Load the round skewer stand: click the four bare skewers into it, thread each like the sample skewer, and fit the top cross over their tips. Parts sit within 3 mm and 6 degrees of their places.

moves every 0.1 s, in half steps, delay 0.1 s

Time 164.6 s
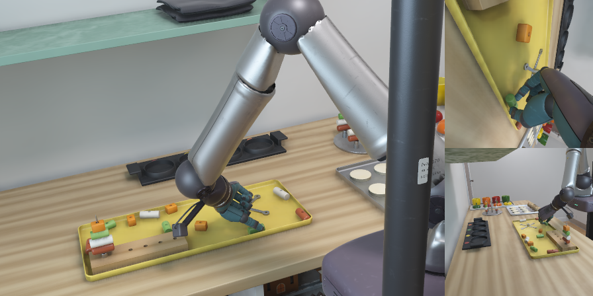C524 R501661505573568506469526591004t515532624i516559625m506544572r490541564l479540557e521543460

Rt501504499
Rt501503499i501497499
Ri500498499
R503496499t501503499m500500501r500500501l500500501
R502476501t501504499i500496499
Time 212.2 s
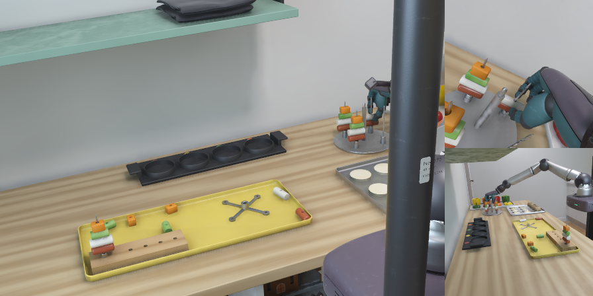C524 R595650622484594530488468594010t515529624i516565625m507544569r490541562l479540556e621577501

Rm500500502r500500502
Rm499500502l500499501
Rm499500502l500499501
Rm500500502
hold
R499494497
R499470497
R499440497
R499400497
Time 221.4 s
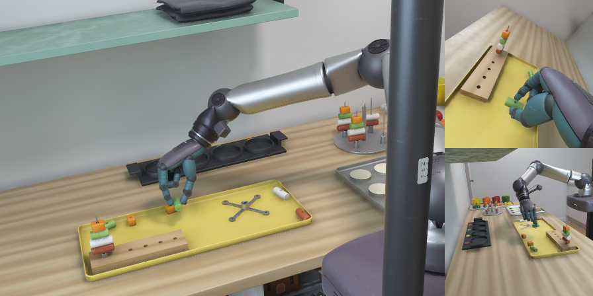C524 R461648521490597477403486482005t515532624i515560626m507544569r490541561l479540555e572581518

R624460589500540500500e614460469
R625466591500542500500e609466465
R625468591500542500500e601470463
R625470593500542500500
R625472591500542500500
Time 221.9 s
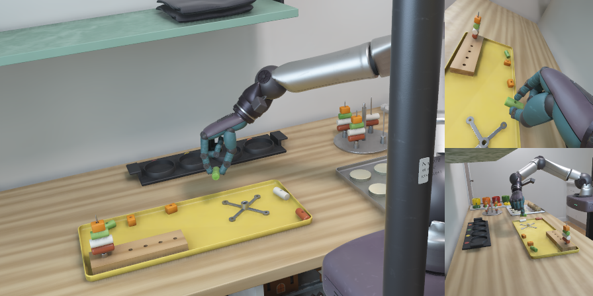C524 R484640539484597481401486508005t515532624i515560626m507544569r490541561l479540555e594573512

R627472592500542500500
R627472592500542500500
R626474594500542500500
R624474593500542500500
R624474593501542498500
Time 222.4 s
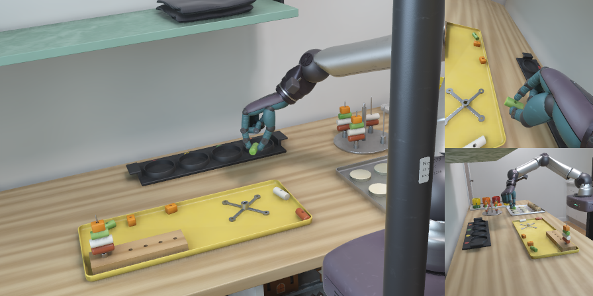C524 R508635557479597486408485536005t515532624i515560626m507544569r490541561l479540555e609567503

R625472591501542498500t502504499r500500499
R625474591501542498500e536492470
R625474591500542500500e532496475
R625474591500542500500
R625474591500542500500t499503499
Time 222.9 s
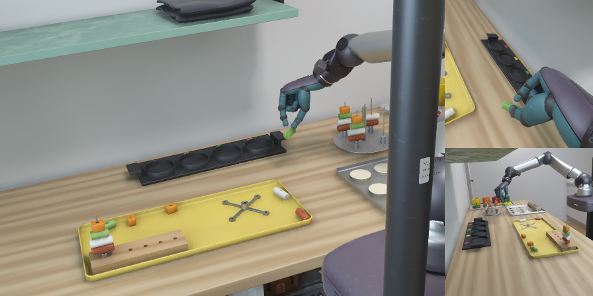C524 R532631575476597492421486560001t517534624i516556625m507544568r490541561l479540555e617565496

R625474593500542500500t498499501i499503501m500500503r500500503l500499502
R621476590500540500500
R589482566502530501500
Ri500501500m500500502r500500502l500500502
R521494513m500500502r500500502
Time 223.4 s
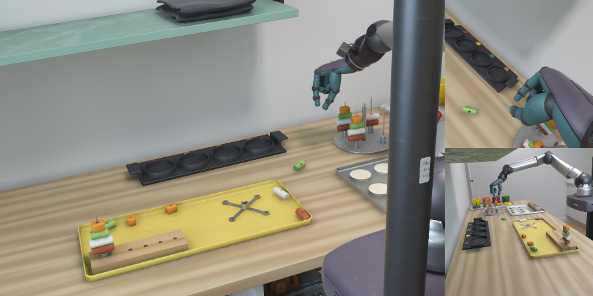C524 R554626592475597498439486578002t515534624i516559626m507544571r490541563l478539557e619564493

R506496502501502498500r500500502
Rm499500502l501500501
R501498498
Rm500500501l501500501
R499498497t500499500i499502500
R497482497500502500500t500487500i499514500
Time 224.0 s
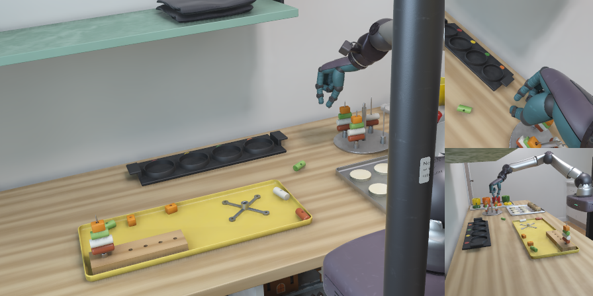C524 R555626593475597499440486579003t515534625i516559626m506544574r490541566l479539559e619564493

R496462494500506500500t500484500i499516500
R491454490499516497500
R486460485499528496500
R481478481498540495500
R478496478498546495500
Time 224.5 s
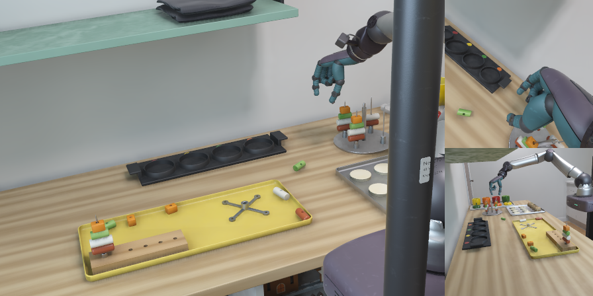C524 R554621592476597500445487583026t515518625i515575626m506544574r490541566l479539559e617558491

R476508477496550494500
R479516476498550495500
R479520476498552495500
R479522476498552495500
R479522476497552497500
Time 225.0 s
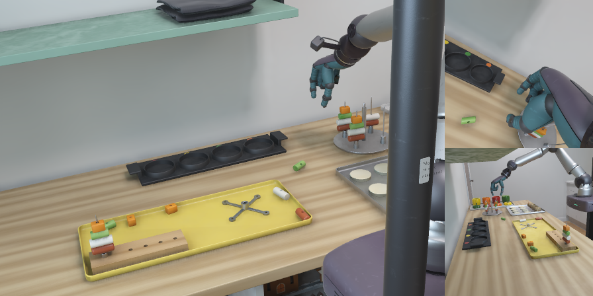C524 R550622588480598504474491596027t515518625i515576626m506544574r490541566l479539559e601542484

R479524476497552497500
R479524476497552497500
R479526476497552497500
R479528476497552497500
R481530476497554497500
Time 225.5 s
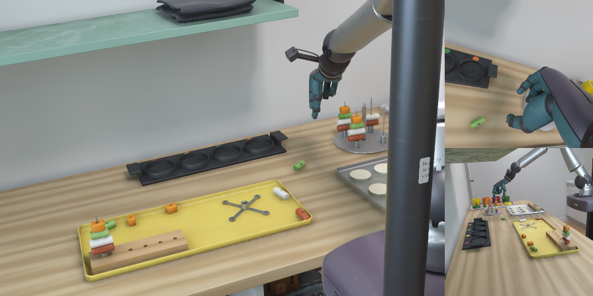C524 R545628584484598507507494600027t515518625i515576626m506544574r490541566l479539559e575534479

R481532476496554499500e392508488
R481534476496552499500
R481540475494552498500
R479544474494552500500
R481554475494552500500
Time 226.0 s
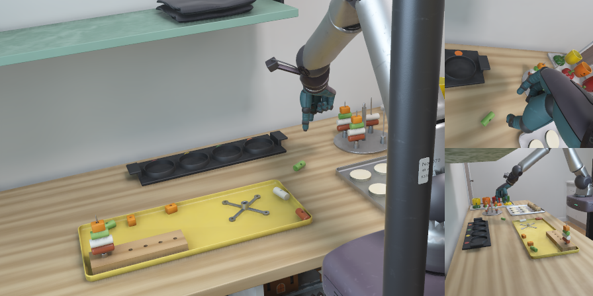C524 R542635580488599509541497591027t515518625i515576626m506544574r490541566l479539559e554535477

R481566476496548501500
R486572480497538501500
R491574484497526501500
R497556490
hold
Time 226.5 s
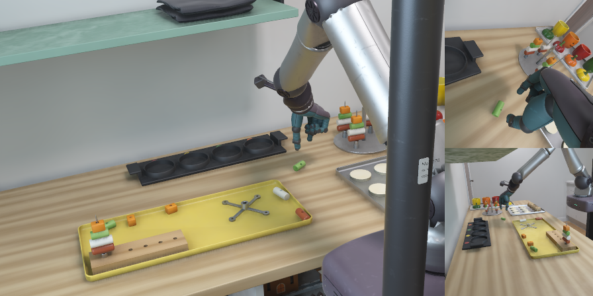C524 R538646576490599509564500577027t515518625i515576626m506544574r490541566l479539559e540541480

R501514498500502500500
R503504499
hold
hold
R496510507
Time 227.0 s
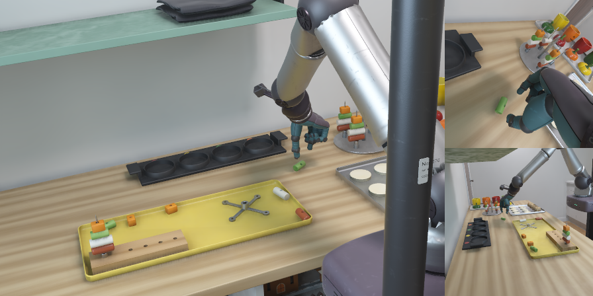C524 R538651575490599509567500574027t515518625i515576626m506544574r490541566l479539559e538544481

R487520514
R486534516
R489542513
R494540506
R497536503
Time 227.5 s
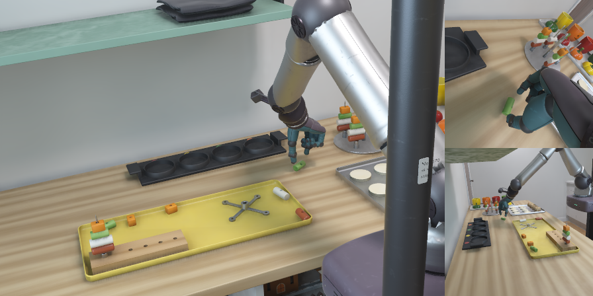C524 R535657578490599509567500574027t515518625i515576626m506544574r490541566l479539559e536547484

R500532500
R503528499
R503520499
hold
hold
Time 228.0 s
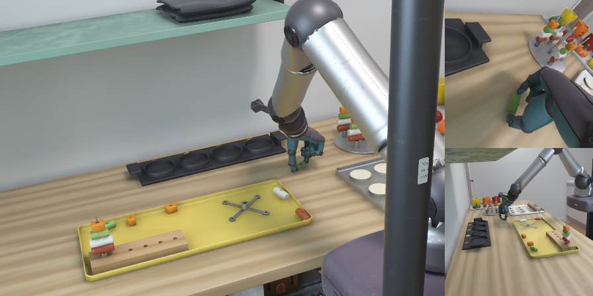C524 R535663578490599509567500574027t515518625i515576626m506544574r490541566l479539559e533551487

Rt500506500i500493500
hold
Rt500506500
Rt501502499i501496499
Rt501504499i501494499m500500498r500500498l500500498
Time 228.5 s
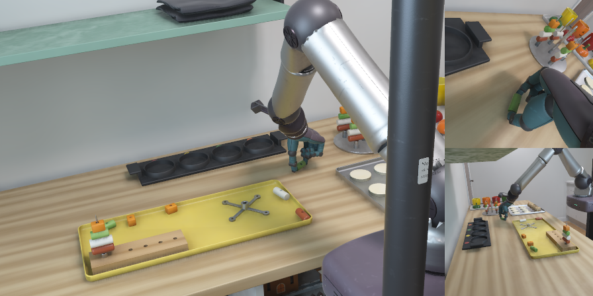C524 R535663578490599509567500574020t515522625i515571626m506544574r490541566l479539559e532552487

Rt501505499i501494499m500500497r500500497
Rt500505499m500500497r500500497l500500497
Rm500500497r500500497
Rm500500497r500501498l500501498
hold
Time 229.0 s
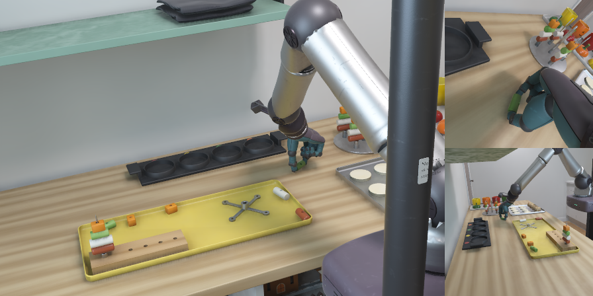C524 R535663578490599509567500574019t515522624i515569626m507544570r490540562l479540556e532552487

hold
R501476498
R501456498497498497500
R500442500491496490500
R499444502485494482500
R498456506477494473500
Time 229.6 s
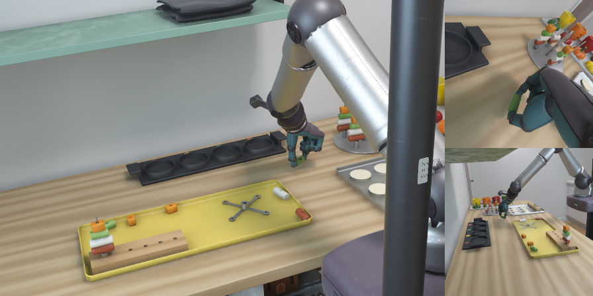C524 R535659578491599508567500574019t515522624i515569626m507544569r490541561l478540555e534549486

R496468507473492468500
R494478506468490464500e497530533
R492486504469490462500e490540535
R495490502469490460500
R493494502469490460500
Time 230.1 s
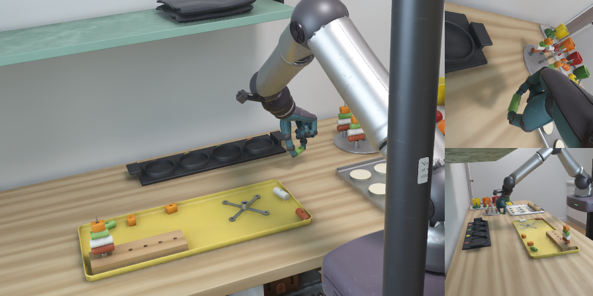C524 R535652579512599490563500578019t515522624i515569626m507544569r490541561l478540555e535552489

R492498504469490460500
R492502504471490461500
R494512504473492461500
R495520502474492464500
R497534501480494472500
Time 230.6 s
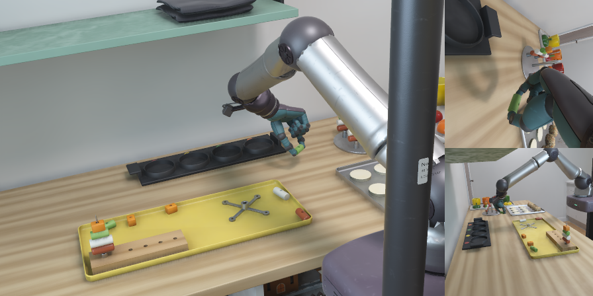C524 R534651579539588473557500582019t515522624i515569626m507544569r490541561l478540555e530563496

R500542500487496481500
R503544499493498489500
R503542499
R501536498
R501534498t500503500i500496499
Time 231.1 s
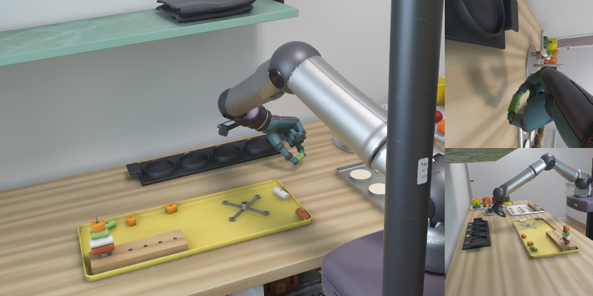C524 R534658579551579466555500583019t515522624i515569626m507544569r490541561l478540555e526574500

R501524498t500501500i500499500
R503514499t500499500i500501500
Rt500497500i500504500
Rt500496500i500505500
Ri500505500
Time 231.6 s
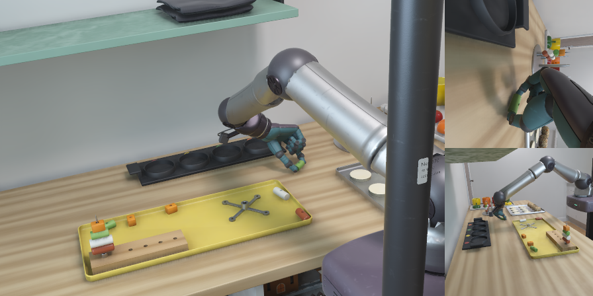C524 R534663579551579466555500583022t515520624i515571626m507544569r490541561l478540555e525577501

Rt500499500m500500503r500500502l500500502
Rm500500504l500499503
Rm500500504r500500502
Rr500500502l501499502
Rm500500502
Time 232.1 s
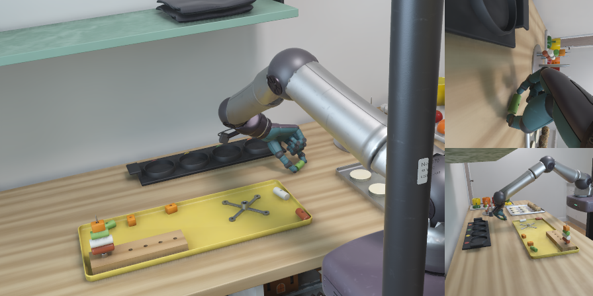C524 R534663579551579466555500583026t515518624i515576626m507544573r490541564l478540558e525577501

Rr500500502
Rr500499501l500500501
Rr500499501
hold
R503494499
R503472499
R503446499
R503416499503494503500
